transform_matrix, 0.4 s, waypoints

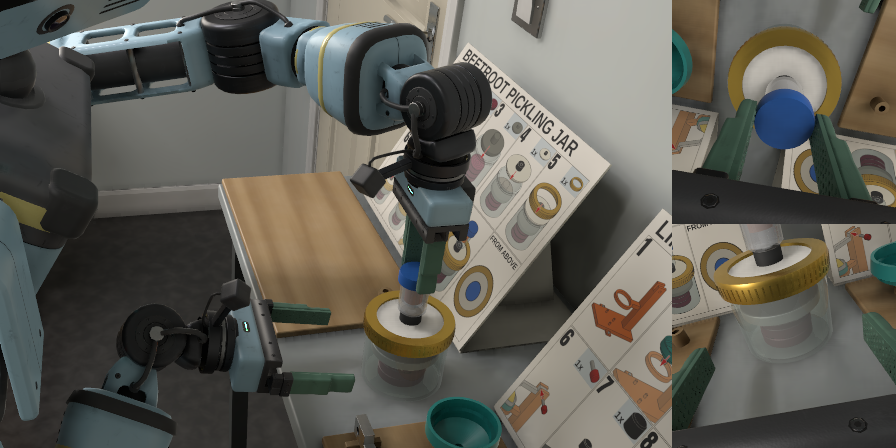R 459 -59 57, 98 -1 -17, -2 -100 -1, 110. L 556 -58 158, 0 0 -100, -1 100 0, 40. Base. Camera 228 -792 690, 25 82 -52, 97 -25 8
right matrix: 0.172 -0.016 0.985 0.459 -0.010 -1.000 -0.014 -0.059 0.985 -0.008 -0.172 0.057; gripper: 0.110
left matrix: -1.000 -0.013 0.000 0.556 -0.013 1.000 0.003 -0.058 0.000 0.003 -1.000 0.158; gripper: 0.040
base: 0.000 0.000 0.000

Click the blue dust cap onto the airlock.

right matrix: 0.173 -0.017 0.985 0.459 -0.012 -1.000 -0.015 -0.059 0.985 -0.009 -0.173 0.057; gripper: 0.109
left matrix: -1.000 -0.027 0.000 0.556 -0.027 1.000 0.002 -0.059 0.000 0.002 -1.000 0.158; gripper: 0.056
base: 0.000 0.000 -0.001
